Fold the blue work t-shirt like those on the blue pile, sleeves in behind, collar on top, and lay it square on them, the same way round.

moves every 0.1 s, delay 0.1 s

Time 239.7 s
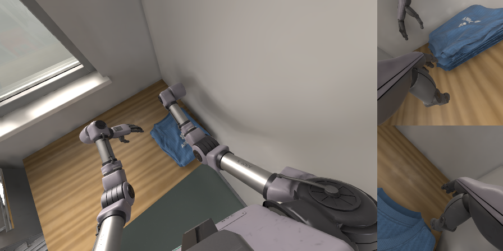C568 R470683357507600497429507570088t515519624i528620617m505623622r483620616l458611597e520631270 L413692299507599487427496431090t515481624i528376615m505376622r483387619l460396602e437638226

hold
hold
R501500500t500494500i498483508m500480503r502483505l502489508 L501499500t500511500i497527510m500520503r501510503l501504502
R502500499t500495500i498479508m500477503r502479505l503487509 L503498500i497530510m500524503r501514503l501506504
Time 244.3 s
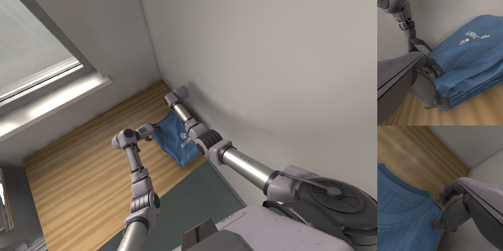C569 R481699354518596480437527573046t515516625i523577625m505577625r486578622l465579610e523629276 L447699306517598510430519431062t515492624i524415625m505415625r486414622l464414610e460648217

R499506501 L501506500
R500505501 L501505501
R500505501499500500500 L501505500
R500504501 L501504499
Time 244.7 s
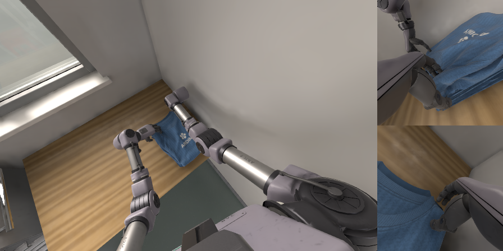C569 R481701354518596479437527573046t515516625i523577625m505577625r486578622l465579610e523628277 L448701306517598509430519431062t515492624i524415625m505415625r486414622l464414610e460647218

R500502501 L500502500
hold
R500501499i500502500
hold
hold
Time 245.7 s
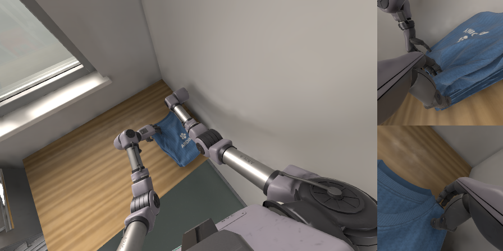C569 R482702353518596480438527573038t515520625i523573625m505574625r487574622l466577610e523629276 L448702305517598509430519431054t515488624i524419625m505418625r486418622l465418610e460647218

R503501498i500496500m500495500r500495500 Lt500496500i500505500m500505500r500505500
R503502497t500505500i499495500m500495500r500495500l501497500 Lt500496500i500505500m500505500r500505500l501503500
R502502497t500505500i500495500m500495500r500495500 Lt500496500i500505500m500505500r500505500l501504500
R502502497t500505500i500495500m500495500r500495500l501497500 L501500500t500496500i500505500m500505500r500505500
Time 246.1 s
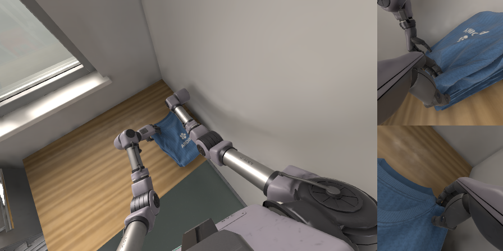C569 R483702352518596480437527573028t515525625i522568625m505568625r487568622l466575610e524630275 L448702306517598509430519431044t515483624i523424625m505424625r487424622l465422610e460647218

R502502497t500505500i500495500m500495500r500495500 Lt500496500i500505500m500505500r500505500l501503500
R502502497t500505500i500495500m500495500r500495500l501497499 L501501500t500496500i500505500m500505500r500505500l501504500
R502502497t500506500i500495500m500495500r500495500l501496499 Lt500496500i500505500m500505500r500505500
R503501497t500506500i500495500m500495500r500495500l501495500 Lt500496500i500505500m500505500r500505500l501504500
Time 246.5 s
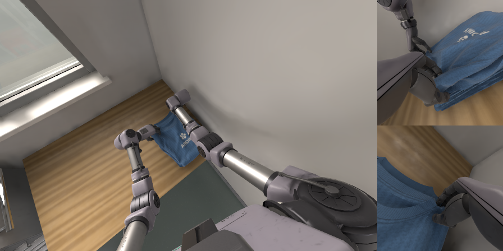C569 R483703351518596480437527573016t515531625i522562625m505561625r488562622l467571610e524631274 L448702306517598509430519431033t515479624i523430625m505430625r487430622l466426610e460647218

R503501497t500507499i499494500m500495500r500494500l501495500 L500500500t500496500i499506500m500505500r500505500l501504500
R503501496t500508499i499494500m500494500r500494500l501496500 Lt500496500i499506500m500505500r500505500l501504500
Rt500508499i499493499m500494499r501494500l501495500 L501501500t500495500i499506500m500505500r500505500l501505500
R502502497t500502499i499492499m500493499r501494500l501496500 Lt500495500i499507500m500506500r500505500l501505500
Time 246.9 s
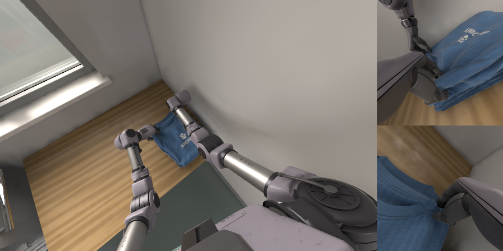C568 R484702350518596480437527573008t515535625i521557626m505557626r489555622l468565609e525633272 L448702306517598510430519431024t515474624i522435626m505436626r488437622l467432610e460647218

Ri499491498m500493499r501494500l501496500 Lt500495500i499508499m500506499r500505500l501506500
Ri500496499m500493499l501495500 Lt500495500i499509499m500507499r501506500l501506500
Rt501505499i500496499m500497499l501495500 Lt500494500i499509499m500507499r501506500l501506500
Rt502520494i499489496m500495497l501493500 L500502499500500500500t500494500i499509499r501506499l501506500
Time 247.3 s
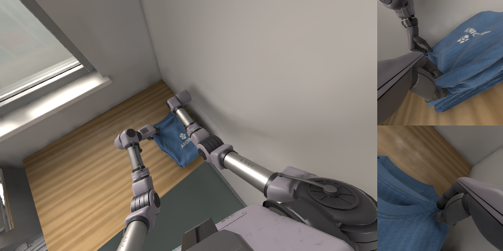C568 R484702350518596480437527573005t514532625i521553626m505552627r489548622l469560609e525633272 L449702306517598510430519431014t515470625i522441626m505441626r488443622l469439610e460647218

Rt504533487i498481492m500492495l502492500 Lt500493499i500503498m500507499r501507499l501506500
Rt505541479i498476488m500489493l502492500 Lt500496499i500502498m500507499r501506499l501507499
Rm500488493 Lt500494499i500504499m500503499r500505500l501507499
Lt501481494i499513496m500506496
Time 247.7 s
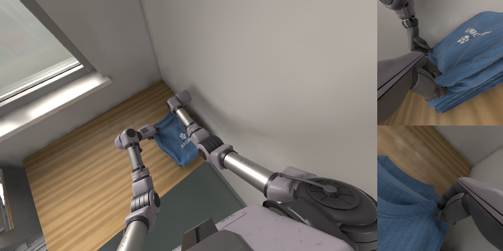C568 R485702350518596480437527573001t515536625i521552626m505552626r489547622l471551610e525633272 L449702307517598510430520431011t515469625i521442626m505443627r489449622l471446610e460647218

Lt503468487i498520493m500509495
Lt505459479i498525488m500513493r500504499l500501500
Lm500512494r501508496
Lr501509496
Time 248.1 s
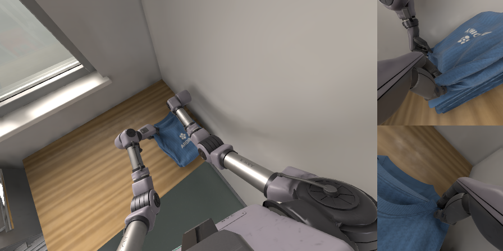C568 R485702350518596479437527573000t515537624i521552626m505552626r489547622l472548609e525633272 L449702307518598510430520431005t514465624i521444627m505445626r489449623l471451609e460647218

Li498526488l500501500
Lm500512494
hold
L499503497
L499502499t506462480
R500501499 L499500501i498527488
R500499499 L499498501
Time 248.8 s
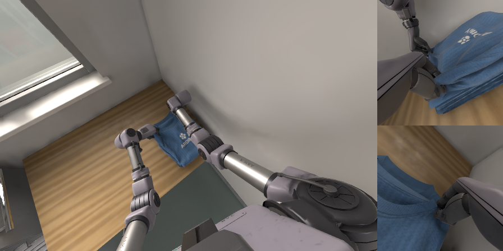C568 R485702350518596479437527573000t515537624i521553626m505552626r489547622l472548609e525633272 L449701307518598510430520431005t514464624i521444627m505446626r489450623l472452609e460647219

R500498499 L499497500
R499497500 L499497500t506461480m500512494
R498496501 L498496501
R498496502 L498496502i498527488
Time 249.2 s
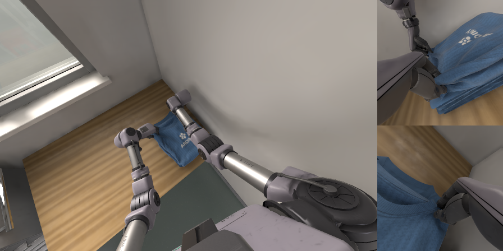C569 R484701350518596479438528573000t515537624i521552626m505552626r489547622l472548609e525633272 L449700308517598510430519431004t514465624i521444627m505446626r489451623l472452609e460647219

R498497503 L497497502
R497498503 L497498502
R497498503 L497498502t506461480m500512494
R496498503 L497498503
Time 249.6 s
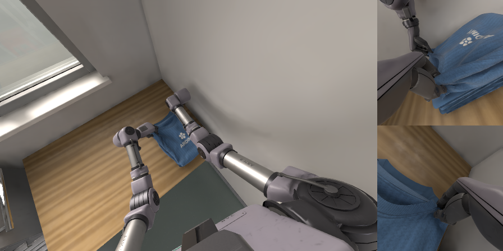C569 R483700351518596479438528573000t515537624i521552626m505552626r489547622l472548609e524632273 L448699309517598510430519431004t514464624i521445627m505446626r489451623l472452609e459646220

R496499503 L496499503
R495499503 L496499504
R495499503 L496499504t506460480
R495500504 L496499504
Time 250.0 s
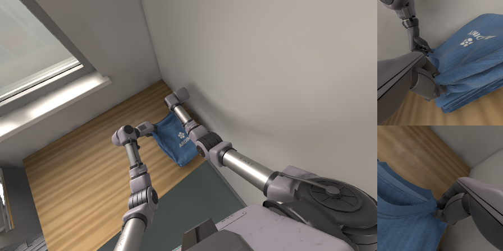C569 R482699352518596479438528573000t515537624i521552626m505552626r489547622l472548609e523630274 L446698310517598510430519431004t514464624i521445627m505446626r489451623l472452609e458645222

R494499505 L495499504i498527488
R495499504 L495499504
R496500503 L496500504m500513494
R497500502
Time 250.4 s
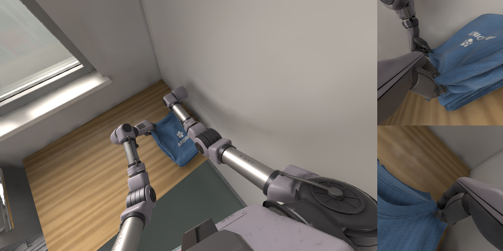C569 R480699354518596479438528573000t515537624i521552626m505552626r489547622l472548609e522627277 L444698312517598510430519431003t514465625i521446627m505446626r489451623l472452609e456644223

R498500501 L499500501
L499499501t506459479
hold
hold
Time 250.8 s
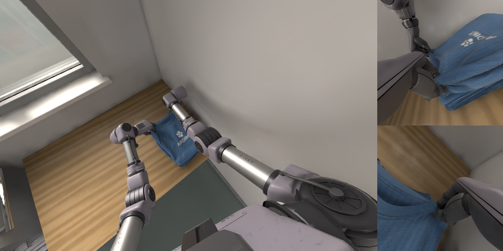C569 R479699354518596479438527573000t515537624i521552626m505552626r489547622l472548609e521626278 L444698312517598510430519431003t514465625i521446627m505447626r489451623l472452609e455644224

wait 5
R499500501 L500501501
R497500502 L501501501
R496500504 L501502501
R497501504 L501503501
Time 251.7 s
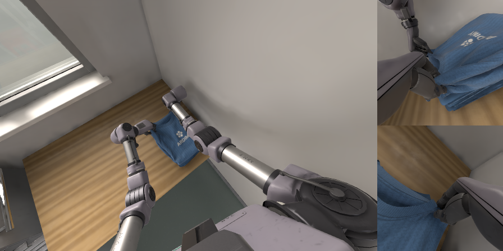C569 R478699354518596479438528573000t515537624i521552626m505552626r489547622l472548609e521625279 L444698312517598510430519431003t514465625i521446627m505447626r489451623l472452609e456644224

R497502503 L502503502
R498503503 L502503502
R498504502 L501503501
R499504501
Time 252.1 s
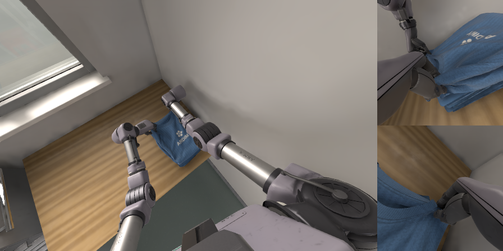C569 R477700356518596479438528573000t515537624i521552626m505552626r489547622l472548609e520622281 L445700313517598510430519431003t514465625i521446627m505447626r489451623l472452609e456643225

hold
L501501500
R500500501
hold
hold
